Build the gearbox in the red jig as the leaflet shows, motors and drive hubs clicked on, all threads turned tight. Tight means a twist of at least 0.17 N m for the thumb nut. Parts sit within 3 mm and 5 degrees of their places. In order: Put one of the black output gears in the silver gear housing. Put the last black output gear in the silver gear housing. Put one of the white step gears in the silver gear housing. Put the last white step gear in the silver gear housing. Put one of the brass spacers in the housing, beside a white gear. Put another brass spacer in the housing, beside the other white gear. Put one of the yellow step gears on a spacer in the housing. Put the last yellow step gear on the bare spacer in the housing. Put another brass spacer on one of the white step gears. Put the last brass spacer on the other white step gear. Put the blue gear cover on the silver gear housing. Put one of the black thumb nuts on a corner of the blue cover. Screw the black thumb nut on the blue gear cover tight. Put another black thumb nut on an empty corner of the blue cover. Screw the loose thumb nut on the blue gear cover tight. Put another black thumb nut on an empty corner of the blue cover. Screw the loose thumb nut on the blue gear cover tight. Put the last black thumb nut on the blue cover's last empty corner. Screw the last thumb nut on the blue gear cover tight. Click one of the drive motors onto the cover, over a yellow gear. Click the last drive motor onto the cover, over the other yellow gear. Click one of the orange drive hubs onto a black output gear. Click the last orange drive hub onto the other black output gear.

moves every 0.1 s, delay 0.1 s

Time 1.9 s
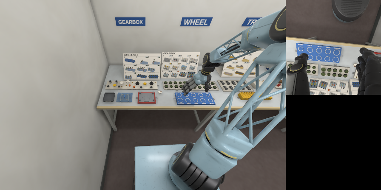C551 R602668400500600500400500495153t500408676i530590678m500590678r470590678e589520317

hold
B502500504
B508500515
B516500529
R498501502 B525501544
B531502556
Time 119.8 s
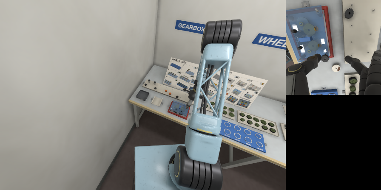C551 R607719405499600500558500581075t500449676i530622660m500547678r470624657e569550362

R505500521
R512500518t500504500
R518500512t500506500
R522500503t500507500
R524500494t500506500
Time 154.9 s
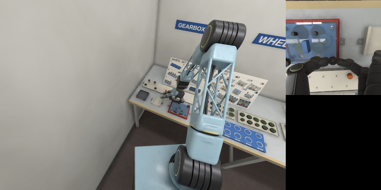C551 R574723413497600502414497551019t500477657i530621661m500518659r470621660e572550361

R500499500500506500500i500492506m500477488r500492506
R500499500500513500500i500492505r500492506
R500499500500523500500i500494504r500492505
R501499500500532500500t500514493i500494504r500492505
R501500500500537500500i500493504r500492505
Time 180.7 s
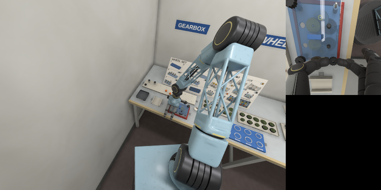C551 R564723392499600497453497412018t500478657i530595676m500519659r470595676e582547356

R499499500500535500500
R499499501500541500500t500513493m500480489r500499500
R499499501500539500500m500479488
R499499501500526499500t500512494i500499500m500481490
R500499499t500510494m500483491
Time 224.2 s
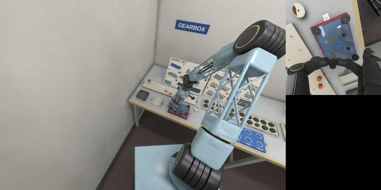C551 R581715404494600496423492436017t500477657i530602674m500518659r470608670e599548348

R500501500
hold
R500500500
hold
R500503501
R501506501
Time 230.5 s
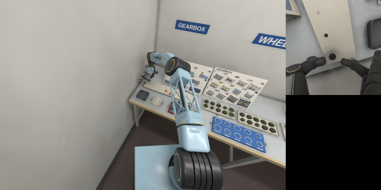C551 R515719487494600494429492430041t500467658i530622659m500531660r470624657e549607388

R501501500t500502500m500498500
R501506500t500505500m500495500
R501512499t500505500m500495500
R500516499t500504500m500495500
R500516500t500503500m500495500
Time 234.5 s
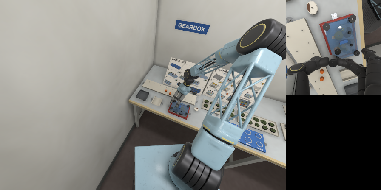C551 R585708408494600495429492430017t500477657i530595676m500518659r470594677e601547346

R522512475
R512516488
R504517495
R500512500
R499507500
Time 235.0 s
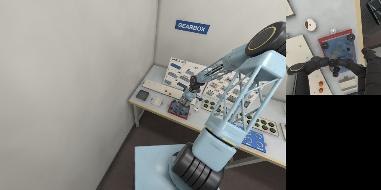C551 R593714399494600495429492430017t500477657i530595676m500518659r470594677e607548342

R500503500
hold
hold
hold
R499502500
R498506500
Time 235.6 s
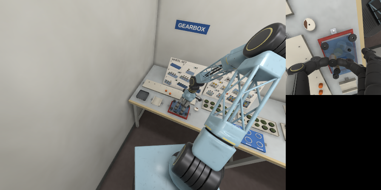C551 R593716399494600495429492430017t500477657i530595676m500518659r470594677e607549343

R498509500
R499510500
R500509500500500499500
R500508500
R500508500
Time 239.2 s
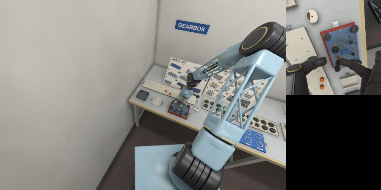C551 R588713407495600495430493429036t500469658i530624658m500529660r470624658e603550346

R470500553501497498500
R470502552502497498500
R471504550502497499500
R476511540502498499500
R484519529
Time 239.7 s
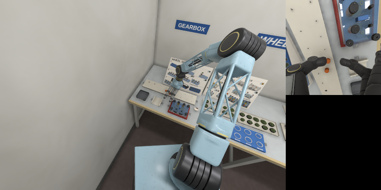C551 R573713434497600496434495425036t500469658i530624657m500529660r470624657e594560360

R491520516501499499500
R497516507
R499510501
R500506499
hold
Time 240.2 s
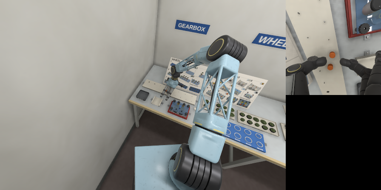C551 R569722442498600497435496424036t500469658i530624657m500528660r470624657e589569368

hold
hold
R501505500501500501500t500502500m500498500
R501511501t500505500m500495500
R501516500
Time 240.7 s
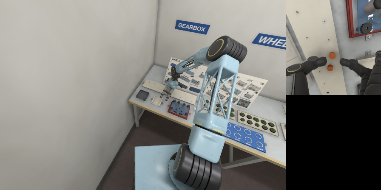C551 R569724442498600498435497424035t500470658i530624657m500528660r470624657e590569368

R500515501t500504500m500495500
R500511500t500503500m500495500
R501507500m500495500
Rt500503500m500495500
R500501500t500504500m500495500
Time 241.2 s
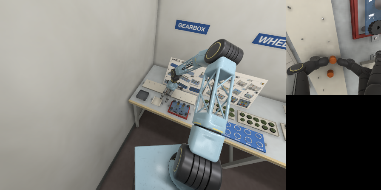C551 R569730442497600498435497424022t500475658i530624657m500520660r470624657e590574370

Rt500504500m500495500
Rt500500499m500499499
Rt500504496i500497502m500492495r500497503
Rt500510494i500493506m500483490r500493506
Rt500514492i500492506m500478487r500493506
R500499500i500492506r500492506
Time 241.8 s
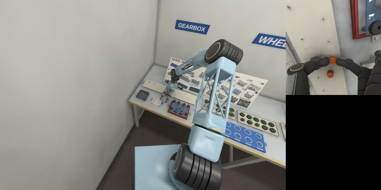C551 R569730442497600498435497424016t500477657i530621660m500516659r470622659e590574370

R500493500t500514493i500492506m500479488r500492506
R500486499500499500500i500492505r500492506
R501474495500497500500t500514493i500492505r500492505
R502468487500495500500i500492505r500492505
R503471472500490500500i500492505r500492505
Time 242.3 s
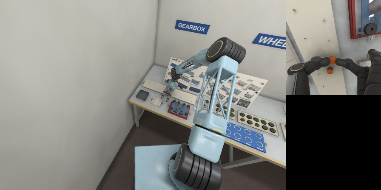C551 R569726442498600498435497424015t500478657i530610668m500516659r470612667e590570368

R504481457499484500500i500492505r500492505
R507492445499479501500i500491504r500492504
R507497438499476501500
R508500435499475501500i500495502
R507499436499476500500r500496502
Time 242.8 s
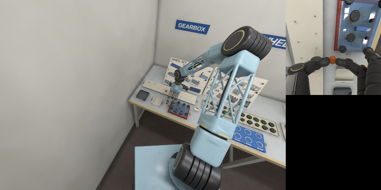C551 R572716419498600498461497408014t500478657i530597675m500516659r470598675e596555355

R506500443499479500500
R505501452499482500500
R503504467499487500500
R503506479499492500500
R501506490
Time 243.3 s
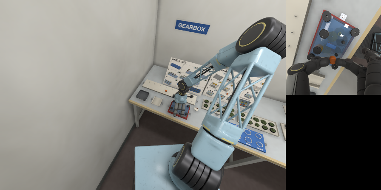C551 R575716393500600497496497400014t500478657i530595676m500516659r470595677e599546346

R501505497
R500503500
hold
hold
hold
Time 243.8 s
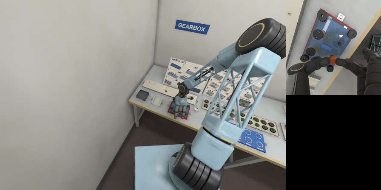C551 R575718390500600496499496400014t500478657i530595676m500516659r470594677e600547346

R499503501
R499506501
R499509501
R500509500
R500508500
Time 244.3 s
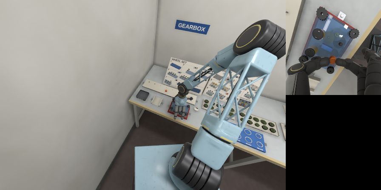C551 R575721390500600496498496400014t500478657i530595676m500516659r470594677e599548348

R500507500
R500507500
R500508500
R500509500
R500509500
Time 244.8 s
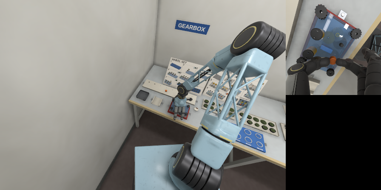C551 R575723391500600496499496400015t500479656i530595676m500517658r470594677e599550350

hold
hold
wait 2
R500503499
R500500499
R500496499
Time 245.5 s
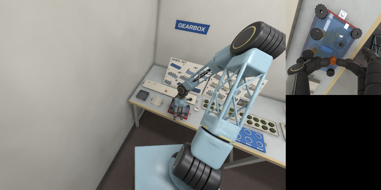C551 R575723390500600496499496400015t500479656i530595676m500517658r470594677e598550350

R500493499
R500493500
R500495500
Rt500515492m500477487
hold
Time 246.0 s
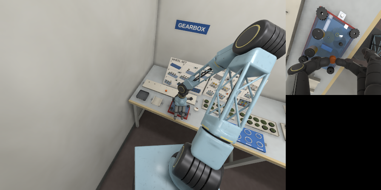C551 R575721390500600496498496400014t500478657i530595676m500515660r470594677e599548348

hold
hold
R500503500t500512494m500483490
R500505500t500504498m500494497
R500505500t500499500m500499500
Rm500501500
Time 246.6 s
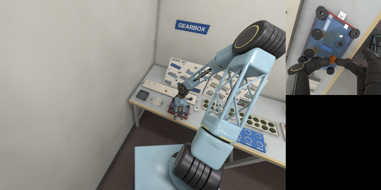C551 R575722390500600496498496400014t500478657i530595676m500515660r470594677e599549349

Rt500498500
Rm500501500
Rt500496500m500503500
R500500500t500492501i500510495m500509500r500510495
R500495500t500488501i500517491m500514500r500517491
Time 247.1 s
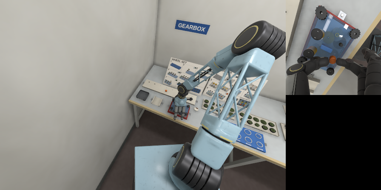C551 R575722390500600496498496400019t500476657i530595676m500518660r470595677e599549349

R500489500t500493501i500517491m500511500r500521487
R499485501t500498500i500516489m500505500r500519487
R499485505i500514489r500513490
R496488517500502500500t500502500i500511491m500499500r500509492
R493493529500503500500r500505496
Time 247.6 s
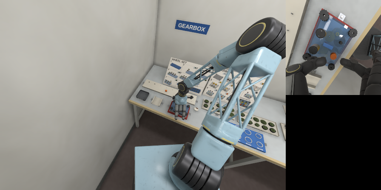C551 R574717391500600496499496400038t500468658i530617663m500529660r470619662e599546346

R489498543500505500500i500504497r500503497
R487500553500506500500
R486500559501507500500
R485500561501507500500r500504496
R485500561501507500500r500505496
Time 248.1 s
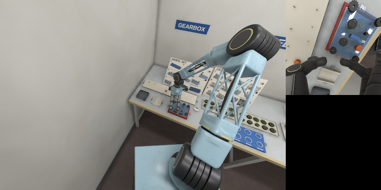C551 R568715416499600496488496401036t500470658i530625657m500528660r470619662e598554353

R485501561501508500500
R486501559501507500500r500505496
R487502555501506500500r500502498
R489507544501505500500
R492512531501504499500
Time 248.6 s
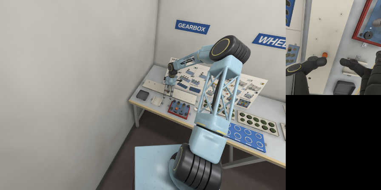C551 R561715446498600496476496403036t500470658i530625657m500528660r470624658e592569366

R496515516
R499514506
R501511500
R500506500
R499502500501500500500
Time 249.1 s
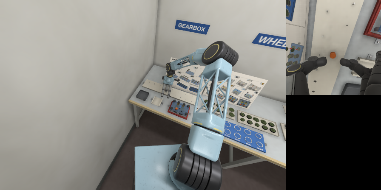C551 R560722452499600496474496404036t500470658i530625657m500528660r470623659e589577372

hold
R501500499
hold
R500501500t500502500m500498500r500502498
R500505500t500505500m500495500
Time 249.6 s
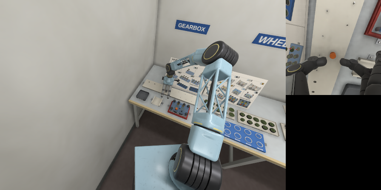C551 R560722452499600497474497404036t500470658i530625657m500528660r470623659e589577372

R500511499
R501515499t500504500m500495500
R501515499500501500500t500503500m500495500
R500512499m500495500
R500507500t500503500m500495500
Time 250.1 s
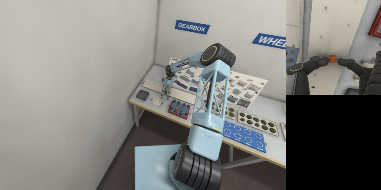C551 R560728452499600497473497404024t500475658i530625657m500522660r470622659e589581374

R500503500500500500500t500504500m500495500
Rt500504500m500495500
Rt500501498i500499501m500496498r500502498
Rt500506495i500494505m500488493r500499500
Rt500512493i500493506m500480488r500496504
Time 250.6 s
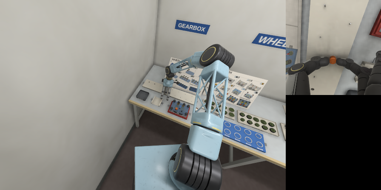C551 R560730452499600497473497404018t500477658i530624657m500518660r470622660e589582374

Rt500513493i500493506m500479488r500493506
Rt500514493i500492506m500479488r500493505
R500498500t500515493i500492506r500493505
R500493500i500492506r500493505
R500486500i500492505m500479488r500493505
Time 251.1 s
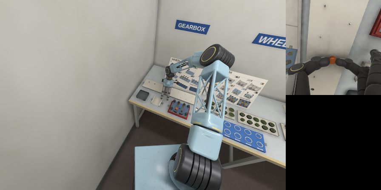C551 R560729452499600497473497404014t500478657i530613666m500516659r470611668e589582374

R501473498i500492505
R502463494500502500500i500492505r500498501
R506463483500507500500i500492504m500478487r500501499
R511472471499512500500
R518485457499518501500
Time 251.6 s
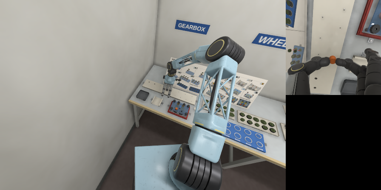C551 R562715447499600498467497406014t500479658i530601674m500516659r470604673e590571369

R521494446499522501500i500496502
R524499440499524500500
R524499439499525500500
R524500439499525500500
R524499439499525500500
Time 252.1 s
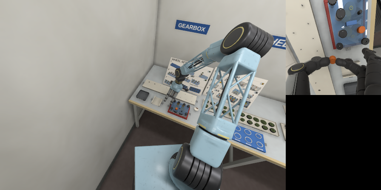C551 R573712419498600498432497427014t500479658i530596676m500516659r470603673e593552355

R523499439499525500500
R523500441499524500500
R520504448499520500500
R517508459499516500500
R510513474499511500500
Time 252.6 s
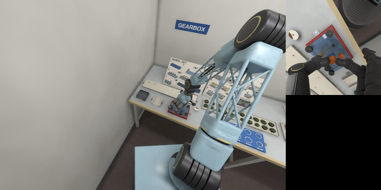C551 R584713390497600500409497460014t500479658i530596676m500516659r470603673e592540343

R506514487499506500500
R501511495
R501506499
R500502500
hold
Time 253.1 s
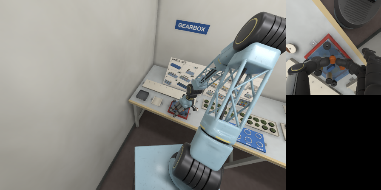C551 R586718385496600499406496467014t500479658i530596676m500516659r470603673e593541345

hold
R499503500
R498506499
R498509499
R499509500
R500508500
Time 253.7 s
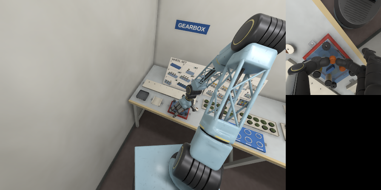C551 R586720385496600499406496467014t500479658i530596676m500516659r470603673e593543346

R500507500
R500507499
R500509499
R500510500
R500510500
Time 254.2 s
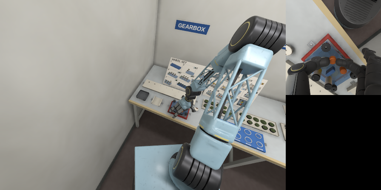C551 R586723385497600499406496467015t500478657i530596676m500516658r470603673e593545349

hold
hold
hold
R499505499
R499501499
R500497500
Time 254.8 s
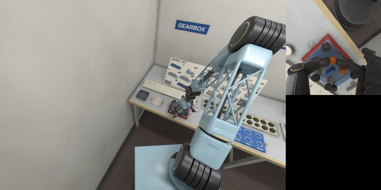C551 R586723385497600499406497467015t500478657i530596676m500516657r470603673e593545349

R500494500
R500494500
R500495500
hold
hold
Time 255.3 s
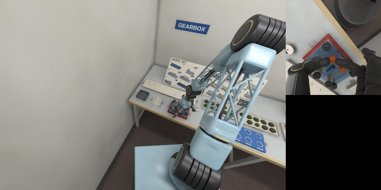C551 R586721385497600499406496467013t500479658i530596676m500515660r470603673e593543347

hold
R499502500t500511494i500499500m500483489r500504498
R499505500t500504498m500494497r500501499
Rt500499500i500501500m500500501r500499500
Ri500501500m500501500r500499501
Rt500499500m500501500
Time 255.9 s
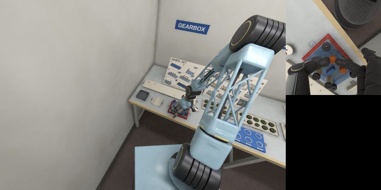C551 R586722385497600499406497467014t500478657i530595676m500516660r470604673e593544348

Rt500498500m500502500
Rt500496500i500503498m500504500r500502499
R500500500t500492500i500512494m500510500r500508495
R500495499t500488502i500517490m500512500r500514490
R500489499i500520487m500511500r500510492
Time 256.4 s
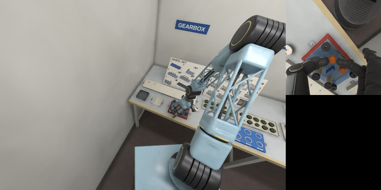C551 R586722385497600499406496467022t500474657i530599674m500520660r470606671e593544348

R500479500t500495501i500516488r500506495
R500470501t500499500i500512490m500503500r500505496
R500458501t500501499i500507494r500507494
R501451500i500504496r500507495
R501452500e494471464
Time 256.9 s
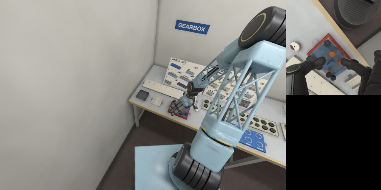C551 R585710385497600499406497467041t500466658i530622659m500531660r470614666e593535338

R500460500r500505496
R499472500r500505496
R500481500i500501500r500505496
R501489500r500505496
R500494500r500505495
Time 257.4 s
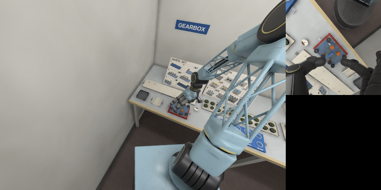C551 R586691385497600499406497467041t500467658i530625657m500531660r470619662e590524324

Rr500504496
Rr500504496
hold
hold
hold
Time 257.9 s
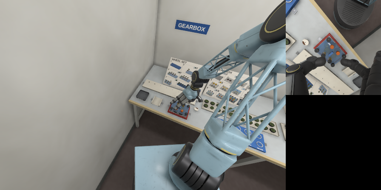C551 R586690385497600499406496467041t500467658i530625657m500531660r470621661e590524323

hold
hold
hold
hold
hold
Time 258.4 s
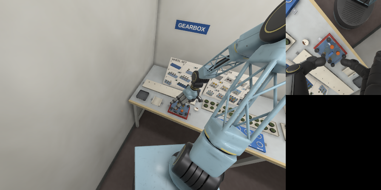C551 R586690385497600499406496467041t500467658i530625657m500531660r470621660e590524323

done
